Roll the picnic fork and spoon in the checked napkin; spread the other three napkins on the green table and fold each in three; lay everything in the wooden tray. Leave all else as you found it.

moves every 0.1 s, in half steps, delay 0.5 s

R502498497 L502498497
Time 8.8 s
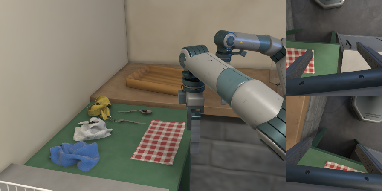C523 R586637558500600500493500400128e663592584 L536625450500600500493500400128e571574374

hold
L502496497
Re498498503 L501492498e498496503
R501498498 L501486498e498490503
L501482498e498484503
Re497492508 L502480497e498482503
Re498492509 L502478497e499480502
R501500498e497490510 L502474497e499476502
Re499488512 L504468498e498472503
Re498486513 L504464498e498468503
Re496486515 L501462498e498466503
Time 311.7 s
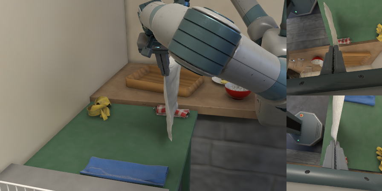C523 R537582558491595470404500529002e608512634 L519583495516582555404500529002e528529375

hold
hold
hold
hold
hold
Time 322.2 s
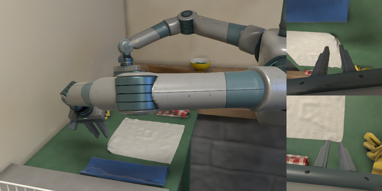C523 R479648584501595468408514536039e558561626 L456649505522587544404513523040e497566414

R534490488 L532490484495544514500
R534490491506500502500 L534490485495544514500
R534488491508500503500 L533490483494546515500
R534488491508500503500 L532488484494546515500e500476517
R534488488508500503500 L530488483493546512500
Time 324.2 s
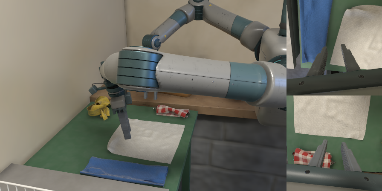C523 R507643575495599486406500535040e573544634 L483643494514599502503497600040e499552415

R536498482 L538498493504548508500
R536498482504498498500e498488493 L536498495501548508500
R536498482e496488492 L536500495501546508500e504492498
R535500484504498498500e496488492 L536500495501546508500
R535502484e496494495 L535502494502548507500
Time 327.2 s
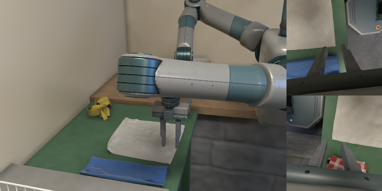C523 R543653558500600500404500528040e567544629 L522654490500600500596500471040e498556415

R497552498500502503500e486566509 L493548500500500503500
R500550497 L494546498
R502538497 L496536499500500503500
R502530497 L498528499
R501520498 L500520500
R501518498 L501518498
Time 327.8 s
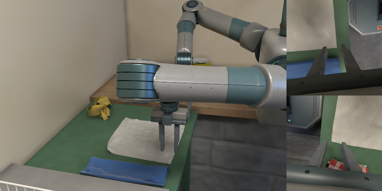C523 R543660558499600500404499528040e564551629 L521661490500600500596500472040e497560415

R501516498 L501518498
R503516500 L501516498
R503512500 L503510500
L503504500
hold
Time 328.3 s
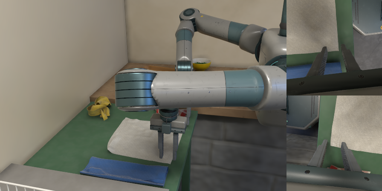C523 R542669558499600500404499529040e562560629 L519668490498600500596502472040e496566416

hold
hold
L501502498
R500500500
R500502500 L503504500
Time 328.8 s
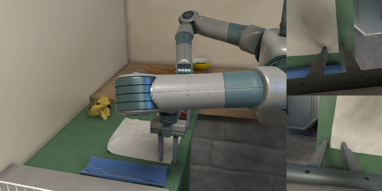C523 R542672558498600500404498529040e561562629 L519672490498600500596502472040e496568417

L503504500
L503506500
R503500500 L503506500
R503502500
R501502498 L503504500
hold
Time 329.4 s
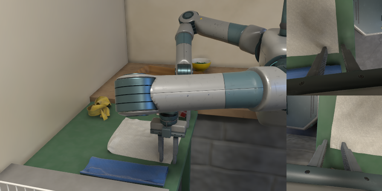C523 R542672558498600500404498529040e561563629 L519672490498600500596502472040e496569417

hold
R503502500500500500460 L503504500500500500460
hold
L503502500
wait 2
R503502500
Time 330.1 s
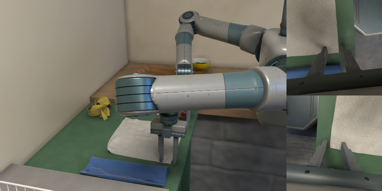C523 R542672558498600500404498529026e561563629 L519672490498600500596502472034e496569417

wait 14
R497492500499498494500 L497492500498500493500
R493480502497498488500 L493480502497500488500
R489470504495500484500 L489468504496500482500
R489464504495500484500 L488462503496500482500
R490464503495500484500 L489460504495500484500
R489464504495500484500 L486460505495500484500
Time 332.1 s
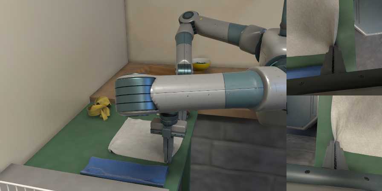C523 R542672558499600500404499529002e561562629 L519672490498600500596502472002e496569417

R481466508496500482500 L482464507493500482500
R473466510494500481500 L473466510494500481500
R467468510496500479500 L467468510494500478500
R464468511494500478500 L464468511494500478500
R462474511494500478500 L463474512494500478500
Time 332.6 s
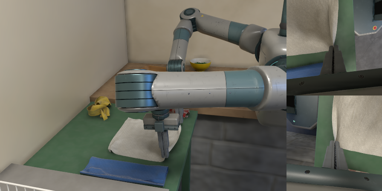C523 R540666559509600497405510528002e562559629 L517666490509600497595490472002e496566416

R459478511493500480500e477512480 L462480514493500480500
R458484513493500480500e474516478 L459484514493500480500
R455486513493500480500 L458486513494500481500
R456492515493500480500 L458492513494500481500
R458500513496500479500 L458500513493500480500
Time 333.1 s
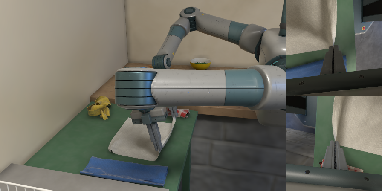C523 R532659561525596493408526527002e561558628 L510658493526596493592473472002e496564418

R458504513496500479500 L458506513493500480500
R456508512496500479500 L458508513493500480500
R458512513493500480500 L460512513494500481500
R462518511493498480500 L463518512494500481500
R465524513494500481500 L466522512493500480500
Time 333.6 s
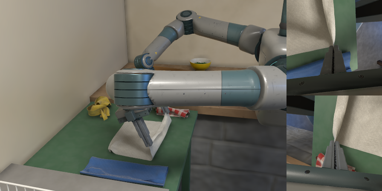C523 R523657564540591488413542526002e556562623 L500656496540591488587458474002e494569425

R466528512496500479500 L467526510493500480500
R470534510496500479500 L473532510493500480500
R477538508494500478500 L477538508493500480500
R481544506494500481500 L481542506493500480500
R484542505494500481500 L484542505494502481500
